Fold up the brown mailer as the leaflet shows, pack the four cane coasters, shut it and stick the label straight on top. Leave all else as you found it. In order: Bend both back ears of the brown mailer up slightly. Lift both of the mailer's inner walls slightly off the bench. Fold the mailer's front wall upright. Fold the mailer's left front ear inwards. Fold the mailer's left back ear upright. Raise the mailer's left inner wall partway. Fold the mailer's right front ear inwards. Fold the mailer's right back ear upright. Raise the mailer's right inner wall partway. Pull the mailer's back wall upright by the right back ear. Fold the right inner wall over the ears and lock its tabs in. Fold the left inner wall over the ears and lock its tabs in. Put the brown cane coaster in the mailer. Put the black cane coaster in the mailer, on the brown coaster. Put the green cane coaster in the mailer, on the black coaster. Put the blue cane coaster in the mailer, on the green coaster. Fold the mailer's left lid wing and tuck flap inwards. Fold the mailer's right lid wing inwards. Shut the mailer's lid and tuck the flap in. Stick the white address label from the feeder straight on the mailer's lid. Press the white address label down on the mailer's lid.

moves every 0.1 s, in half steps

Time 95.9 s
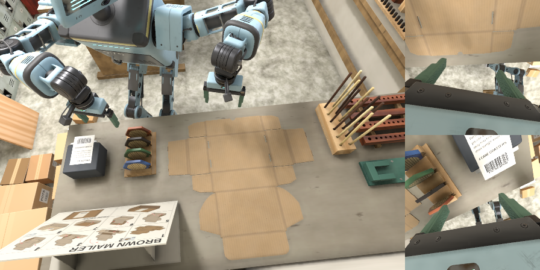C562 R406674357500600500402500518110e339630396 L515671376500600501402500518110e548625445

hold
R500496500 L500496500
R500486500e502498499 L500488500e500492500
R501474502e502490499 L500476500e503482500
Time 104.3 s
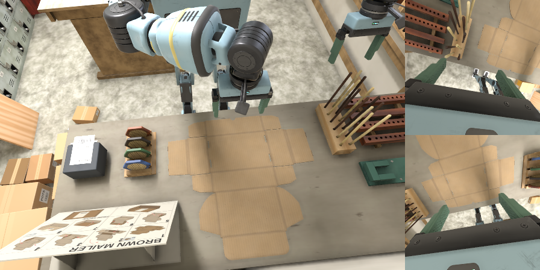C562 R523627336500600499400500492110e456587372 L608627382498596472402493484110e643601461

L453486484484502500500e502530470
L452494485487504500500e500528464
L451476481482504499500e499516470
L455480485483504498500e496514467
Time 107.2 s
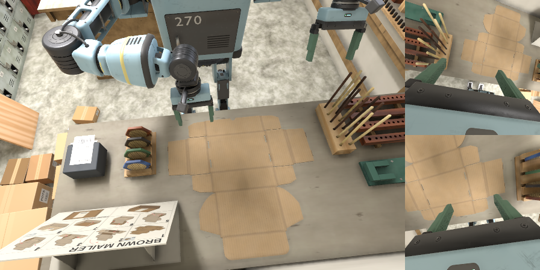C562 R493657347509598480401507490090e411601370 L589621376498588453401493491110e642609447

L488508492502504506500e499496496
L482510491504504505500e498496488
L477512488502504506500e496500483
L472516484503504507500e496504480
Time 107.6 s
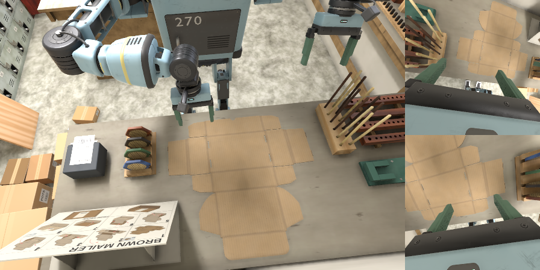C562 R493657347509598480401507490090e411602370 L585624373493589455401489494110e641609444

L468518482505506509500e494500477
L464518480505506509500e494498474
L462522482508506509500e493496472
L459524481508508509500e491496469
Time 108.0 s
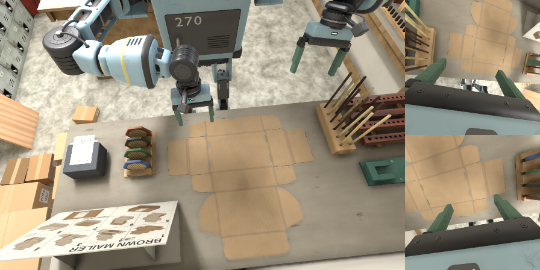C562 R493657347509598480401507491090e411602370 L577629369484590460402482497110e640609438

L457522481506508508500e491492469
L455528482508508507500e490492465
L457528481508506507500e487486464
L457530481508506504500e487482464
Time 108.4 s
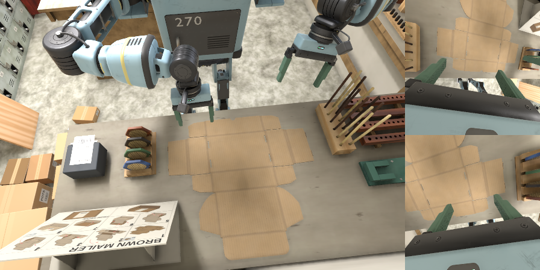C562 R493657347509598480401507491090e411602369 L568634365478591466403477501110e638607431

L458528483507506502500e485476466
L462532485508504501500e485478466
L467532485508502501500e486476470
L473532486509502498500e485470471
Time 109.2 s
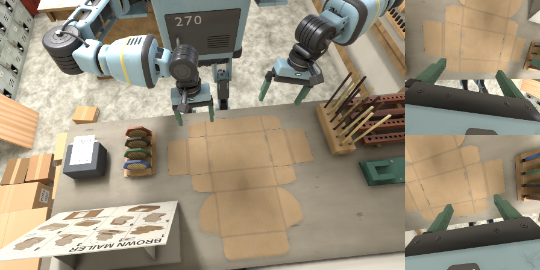C562 R493657347509598480401507490090e411601370 L558648359480595477402480501110e630594418

L506528488505496493500e482462484
L511522488504496492500e482462487
L516522487502494490500e483466488
L518518488501494492500e487470493
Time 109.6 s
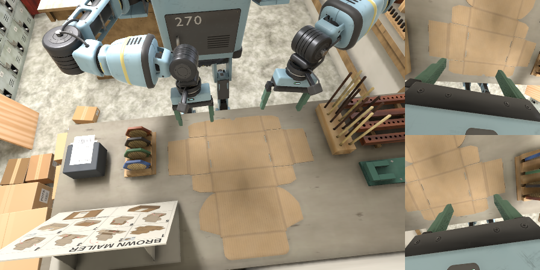C562 R493657347509598480401507490090e411601370 L560654356487597479401486497110e627586415

L521516488501494492500e489472496
L521512491499494493500e492476499
L519508492499494493500e492478499
L518508493501496494500e492480499
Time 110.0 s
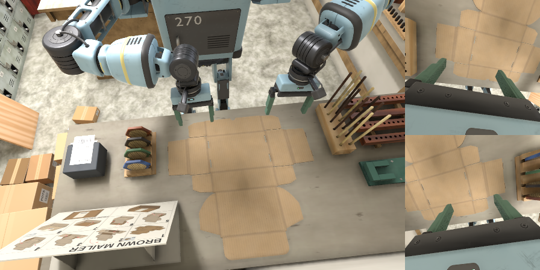C562 R493657347509598480401507490090e411601370 L565656354493597479401491492110e624581414

L516506495499496496500e493482501
L512502496e497488503
L506504498e496494498
L503500497502500499500e499498498
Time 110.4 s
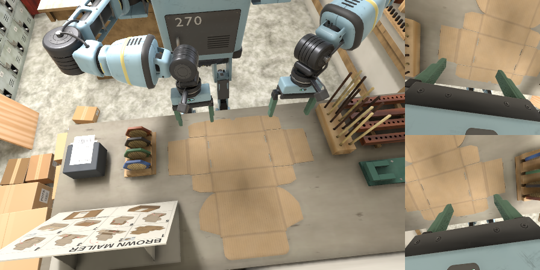C562 R493657347509598480401507490090e411602369 L567657353495597478401493491110e623578414

Le499500498
hold
hold
hold
hold
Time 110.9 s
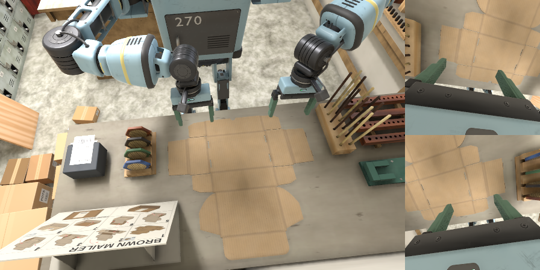C562 R493657347509598480401507490090e411602370 L567657353495598479401493491110e623578414

R502532468 L505532471498500501480e501536482
R504562435 L509562438e494566461
R506578421499500498500 L512580423498498501500e482566453
R506572418 L511576422
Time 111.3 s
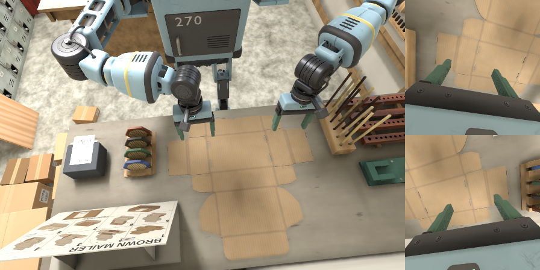C562 R494667336509597480401508491090e415608369 L569668343495597478401492490090e622588407

R504574422 L509574426496500501500
R504576425497500500500 L509576428
R505576424 L511576424496500501500
R507576425496500498500 L511578427496498501500
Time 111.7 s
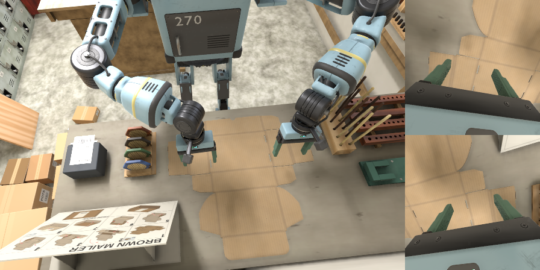C562 R495683319510597478401508490090e423616368 L571684327494597476401492490090e614599397

R505578442 L507580445e460548463
R503578462 L504578463
R501564482 L502562483
R502544493 L501542494497500500500
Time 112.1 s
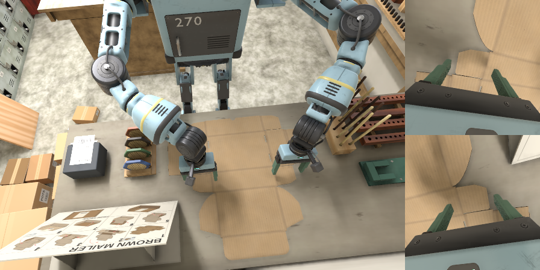C562 R496699310510597477401508490090e431626369 L572700319494597476401491489090e607609391

R500536500 L500534500
R500530503 L500530500
R500516500 L499516498
R500516500
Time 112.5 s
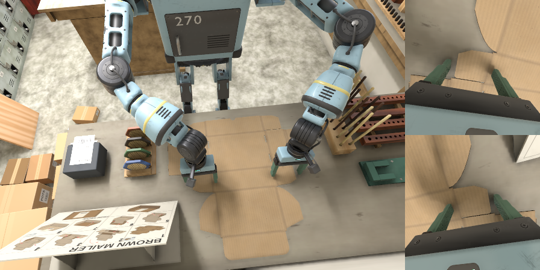C562 R496703310510597476401508490090e433628370 L572704319495597474401492489090e606612391

hold
hold
R515510496 L487510493
R526506494 L474506487
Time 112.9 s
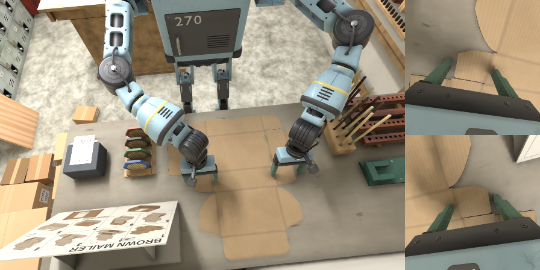C562 R496704310508597476401506491091e435628369 L572704319497597475401494489091e605612390

R531502493 L470502485
R527500496 L474500487
R517498496 L484498493
R516494497 L485494494
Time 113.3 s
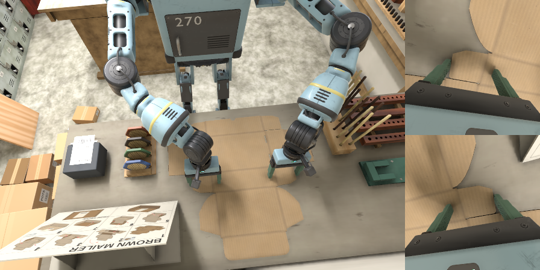C562 R499704309507597477401505491091e438628369 L570704317497597476401494488091e603612389

R516488500 L483488495
R515480503 L483480498498502504500e498484501
R519476505495498504500 L482476499496502495500e489476493
R522476505492498512500 L478476498494502487500
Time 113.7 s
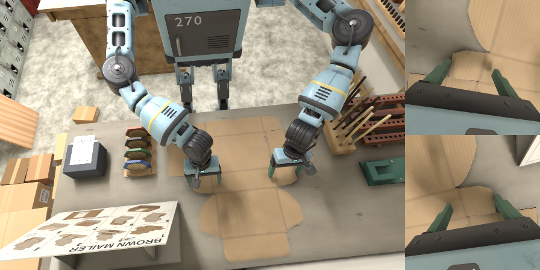C562 R499700309506597475400504491092e438626369 L569700316499597474401496489091e603609388

R528482506489498519500 L474484500494502479500e476484486
R531482506489498522500 L470482498492500478500e474492487
R533484506488498520500 L468484498491502479500
R535490508489498519500 L466488499491502479500
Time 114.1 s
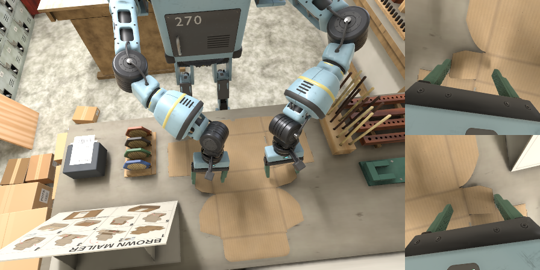C562 R502696309488593466402484491092e447622369 L567696316518593469402515489092e597605385

R535496508491496518500 L466494499492502481500e466502484
R532496510493496513516 L470498504495504484516e477512490
R509492531495498504500 L489494527e514500504
R483486552 L513488554
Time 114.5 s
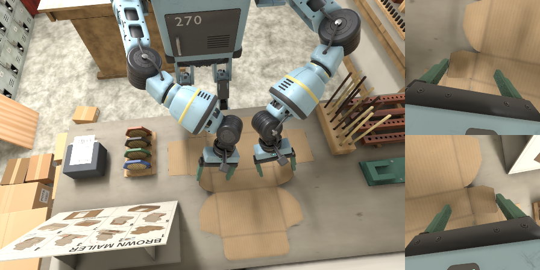C562 R506694312477589460405471490106e454621370 L562694318530589465405529491107e593605383

R451476557498500491500 L537476565496498508500
R441480561496500485500 L545482572491500515500
R432496565494500479500 L554500577491502520500e608510577
R429504568493500475500 L560508578490502523500e613522592
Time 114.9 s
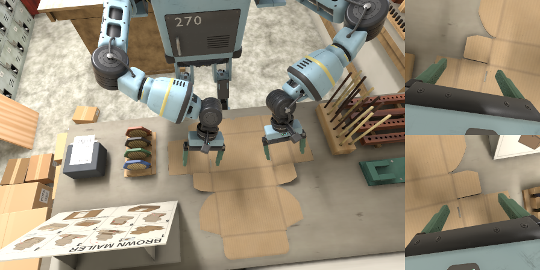C562 R494691325486589457402480491108e431616367 L572691334522589460402519490108e612603395

R426504570494500474500 L561508579489500524500e604518604
R423508573494498474500 L559508583489500524500e596520615
R427510569493498475500 L556510578488502523500e585530627
R443534556495500481500 L547534565491502518500e556536601
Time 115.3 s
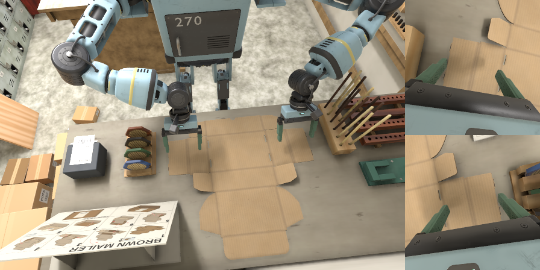C562 R478692339504588453401499490108e403617373 L584692351506588452401501489108e633608420

R462548536496500485500 L534550542494500512500
R483560517 L516560520
R497552503 L503554503498500501500
R508532501 L493534498
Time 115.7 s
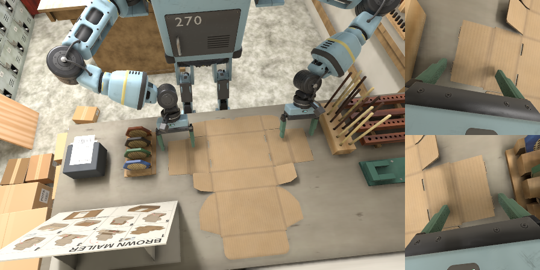C562 R473703344510587451401505490108e397624377 L588703357501586449401495490108e636614427

R514512502 L486512498
R522508502 L478510498
R529506505 L470508498
R529504505 L472506497
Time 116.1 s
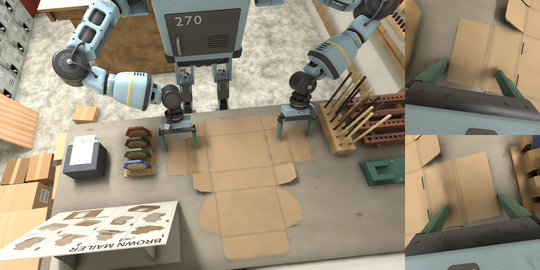C562 R475704345507586450401503490109e400625376 L586703356503586449401497489108e635615425

R525500503e517498492 L475504497
R525498503 L475500497
R525494503 L475496497
R524486504500498497500 L472490497503504503500
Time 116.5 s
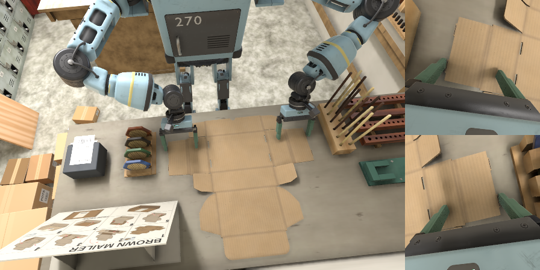C562 R475703344507587451400502491110e401624375 L586703356504586449401497488110e634615424

R524478504500498500500 L469482497502504499500
R524476504499496508500 L463476496501504492500
R525480506500496516500 L458478498500504484500e474492452
R527484504499496521500 L453484496502504480500
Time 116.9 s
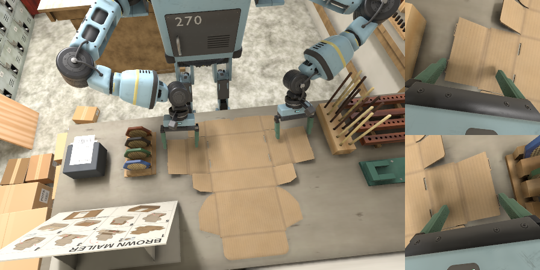C562 R475699344496586449401491492110e407621372 L584699356515586450401510487110e632613419

R529488505500496523500 L452490498504504479500
R531490503499496521500 L449492497505506481500
R532492505499496518500 L446496497503506485500
R531494503500496513500 L448500496504506492500
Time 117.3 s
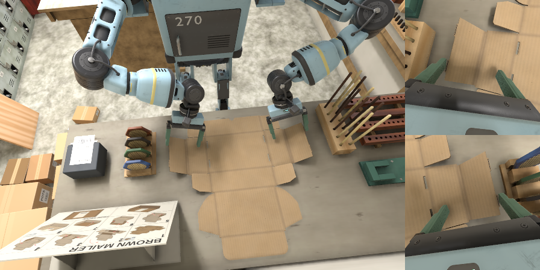C562 R478696345477582447405469492110e420619369 L580695356535581452406533488110e623613406

R524494504502496506500 L455502498504504499500
R507486502 L479498499
R500476497505500491497 L495492504504500517460e522484521
R532460489518502475500 L487484513505484535500e528482529
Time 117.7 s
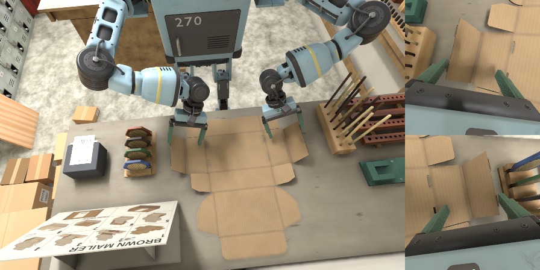C562 R479693345475582448407466491107e422617368 L576692355538581454408537489099e620612402

R577454484533504461500 L465476523509468549500e525486528
R596460476537506460500 L456474525513458554500e523492528
R600472471535506467500 L453474525514458553500e520494525
R596494463528504477500 L453478525515458550500e519498523
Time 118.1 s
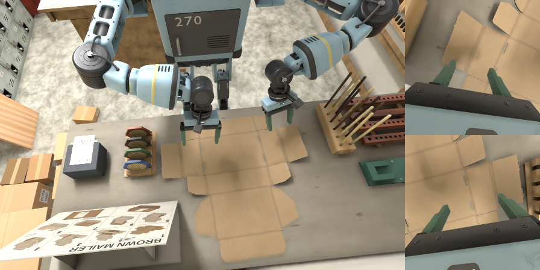C562 R498684340497596471401494490106e425615367 L568687360516593468407504463070e625609408

R591518460524502488500 L453482525513458548500e516504520
R584526458517500496500 L454484522512458544500
R575532460513498500500 L454494522514458540500
R550520473506498501500 L451500519516456539500
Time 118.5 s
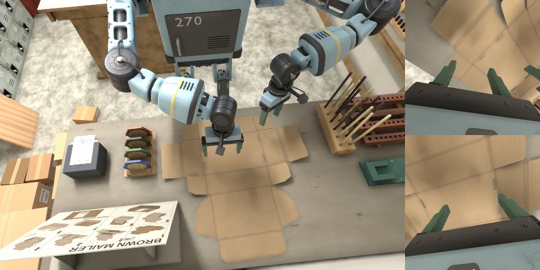C562 R516689331501599486401500490106e445620368 L557683365493597479427480435070e627611411

R518508491503500500500 L447506520519454539500
L444512520522450536500
L441518519523448535500e492524496
L441524519523448535500e492526496
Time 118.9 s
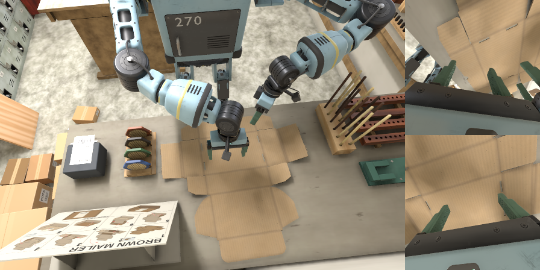C562 R519689330501599487400500490106e449621369 L545685369473595487462477411070e627616411

L441524516523448535500
R500504500 L441524516525448534500
L443520515522450534500
L462514510515466521500
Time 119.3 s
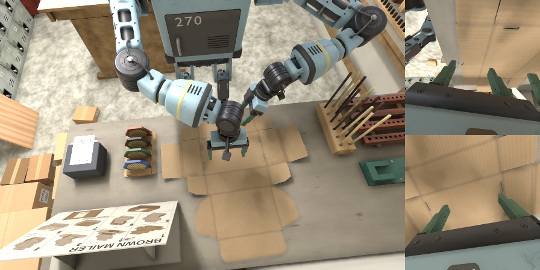C562 R519690330501599487401500490106e449621369 L533690372454588488504489401070e625624412

hold
hold
L500502500
hold
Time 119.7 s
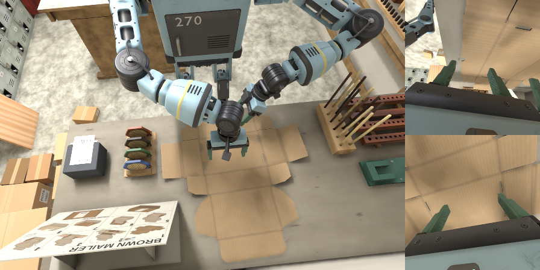C562 R519690330501599487401500490106e449621369 L531691373452587488510492401070e625625412

hold
hold
L500502500
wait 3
R488546492500494500500 L481540502501494502500
R479586484500490500500 L464574503504490502500e468546480
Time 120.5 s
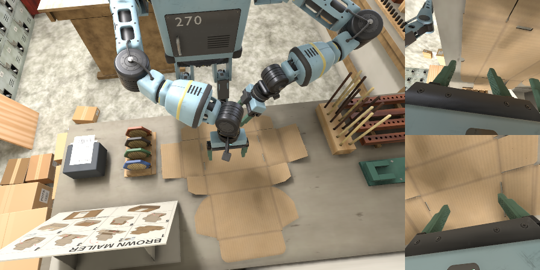C562 R518693329502599486401500488106e449622369 L529694373452586487512492401070e624627411

R484580487 L471568503e471540483
R495540494 L489534496500496500500e488518494
R501520502 L502516496
R499520506 L502514496500500500500
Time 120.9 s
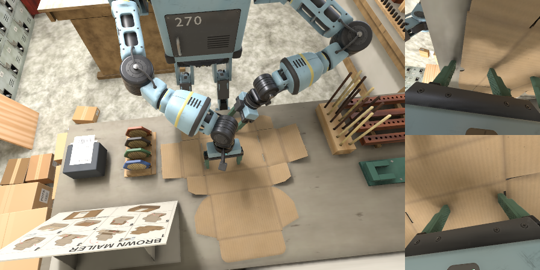C562 R516704328502599486401500486106e449628371 L526703373451586486515493401070e620633409

R499522506
R499526508501498502500 L502514493
R499528511 L505512483
R497530513 L506512472
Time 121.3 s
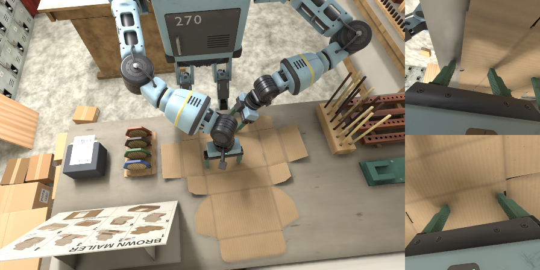C562 R516704328503599485401500486106e449628371 L526703372451586489515496401071e619632408

R498532514 L508510465
L507508461
R499532511 L508506468
L506502472
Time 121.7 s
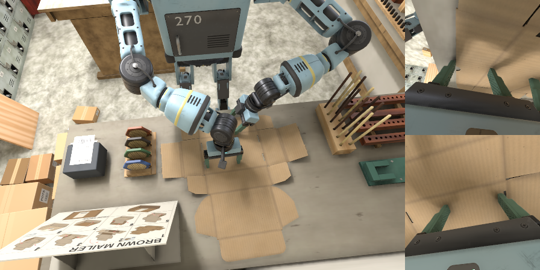C562 R516704328503599484401500486106e449628371 L526703371451587490514497401072e619632407

L506494472
L506484472493498498500
L506474469500498500500
L505470468510498502500
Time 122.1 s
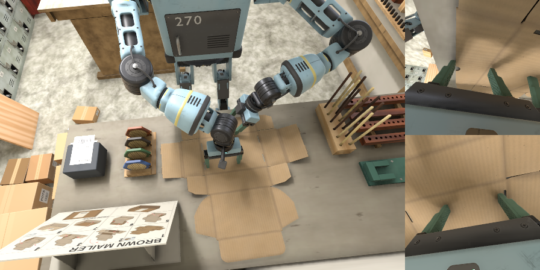C562 R516704328502599485401500486106e449628371 L526701370451587492514499401072e619631406

L505472465518496503500
L505474465521496504500
L502480480524500504500e485486481
L504480479524500504500
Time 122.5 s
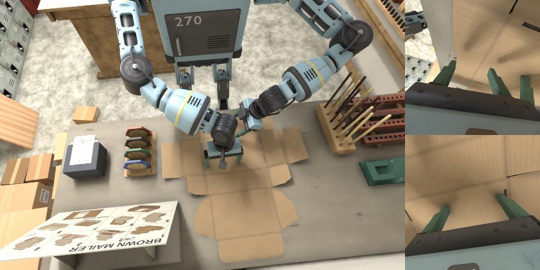C562 R516704328502599485401500486106e449628371 L527696364449586505515515402070e616628403

L504484479524500504500
L504490486520500502510
L509494518509500498500
L515500550496500495500
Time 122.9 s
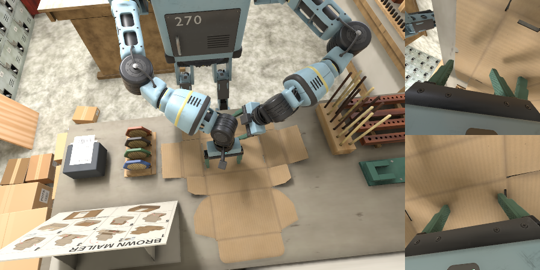C562 R516704328502599485401500486106e449628371 L528693363448584517515528405080e614628401

R498530507 L520504551484502490500
R499528506 L522506531477502485500
R498526504 L521506514476502483500
R498524501 L522508508475502482500
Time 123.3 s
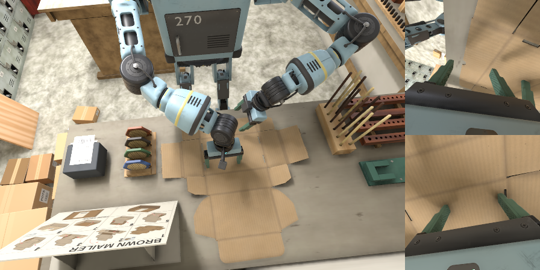C562 R516704328502599486401500486106e449628371 L532694372457590505516513402080e620625406

L522508508475502482500
L519504508476502483500e509488505
L511504504485500491500
L503502497
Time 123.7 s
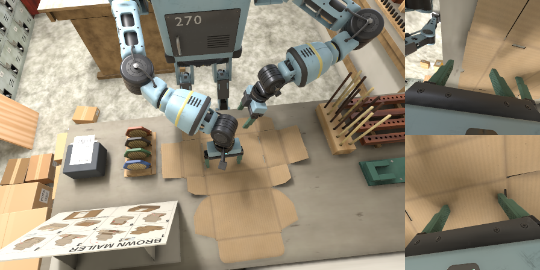C562 R516704328502599486401500486106e450628371 L536695374467594490515495401080e622623408

L502502496500500500500
hold
L496504498501500502490
L473518496498504514500
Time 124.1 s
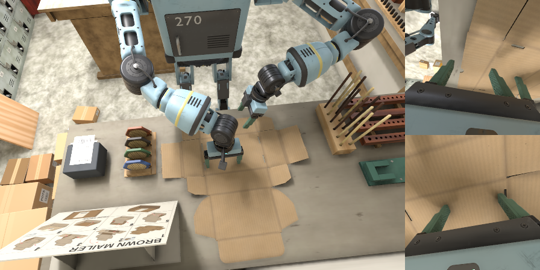C562 R516704328502599486401500486106e450628371 L536695374467594490515495401070e622623408

L451532493494506525500
L455536495494504525500
L472532497497504515500
L489530496498502507500
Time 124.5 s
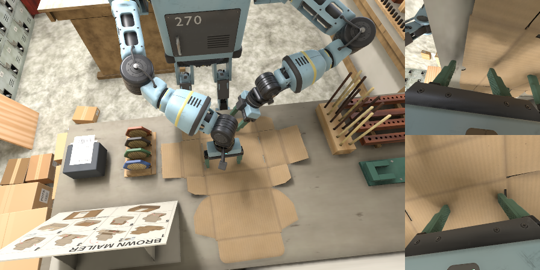C562 R516704328502599486401500486106e450628371 L527702373453587488513493401070e620630408

L496528498
L500522497
hold
hold
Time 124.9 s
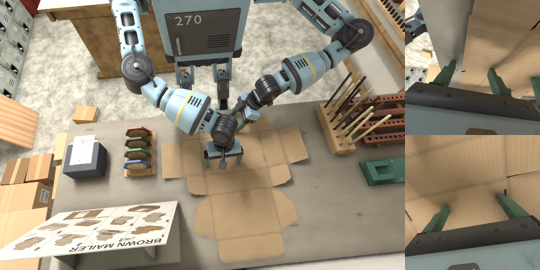C562 R516704328502599486401500486106e450628371 L527703373451586489512494401070e620631408

R498526504 L501514494
R499528506 L501510489
R498530507 L502508480e495496494
R498532510 L503506472e494496489
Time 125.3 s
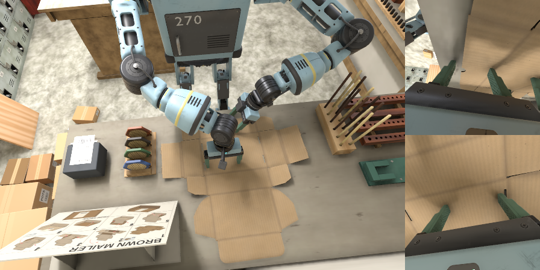C562 R516704328502599485401500486106e449628371 L527703373451587490512495401071e620630408

R497534513 L504506466e494498492
R497536515 L503506469
R498538517 L504506466
R497540518 L503504469
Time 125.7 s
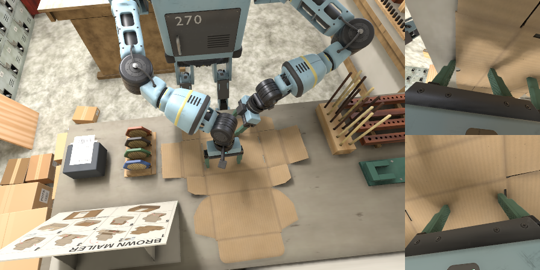C562 R516704328503599484401500486106e449628371 L527703369451587491512496401072e619629406

hold
hold
L505500471
L505498471
L505494471
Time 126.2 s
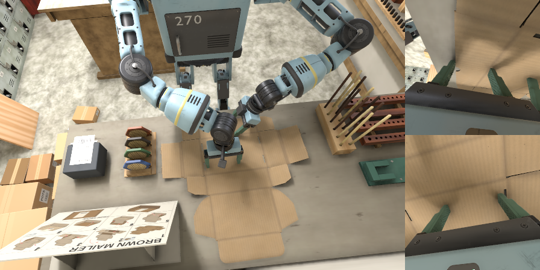C562 R516704328503599483401500486106e449628371 L527703369451587492511497401073e618629406

L503490469
L503484469
L503480469493496501507
L505476468501496502500
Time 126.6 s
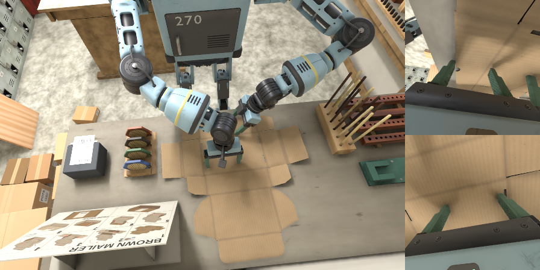C562 R516704328503599483401500486106e448628371 L527701369451587493511498401073e619629406

L504474466510496502500
L505474462515496503500
L506476459518496503500
L506478457517498502500
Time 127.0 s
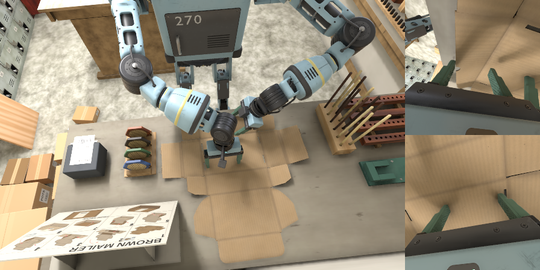C562 R516704328503599483401500486106e449628371 L527696367449586508511516402073e617627403

L505482455517496502500
L505488455517496502500
L507494464513496500510
R497538515 L512502498500496497507e511490504
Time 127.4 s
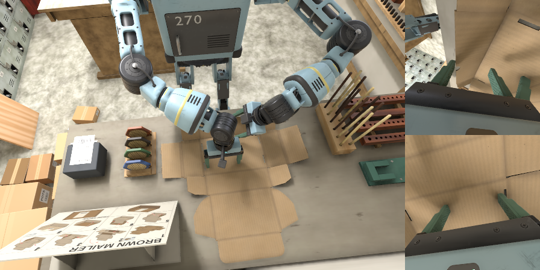C562 R516704328503599483401500486106e449628371 L528692362448583520512530405081e613627399

R497534513 L519508533488498494500e536484525
R498530507 L524506545481500489500e539480530
R498526504 L524504530475500484500
L523506515473502483500
